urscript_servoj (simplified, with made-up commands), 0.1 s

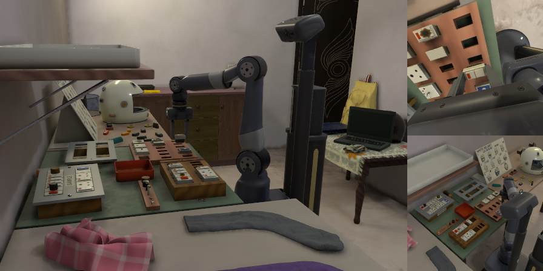R joints 44 8 90 0 81 -135, 314 -243 58, 0 0 -100, -100 -3 0, 47. Torso joints 309. Base. Camera 614 1330 462, -24 -94 -25, -97 25 1
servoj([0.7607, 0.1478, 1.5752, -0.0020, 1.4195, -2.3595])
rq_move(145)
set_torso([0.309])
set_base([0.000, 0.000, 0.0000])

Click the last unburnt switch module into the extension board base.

servoj([0.6531, 0.0867, 1.6078, -0.0002, 1.4498, -2.2521])
rq_move(166)
